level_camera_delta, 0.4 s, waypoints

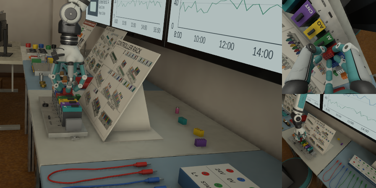R -234 282 1157, 0 100 -2, -37 2 93, 31, tips 0 -24 147, 27 -8 146, 13 19 146, -13 19 146, -28 -9 146. Base. Camera 1160, 2 24 97, 100 -9 0

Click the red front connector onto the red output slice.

R500490500500500499508t500499500i499500501m502502501r496504501l500500501 B500500500
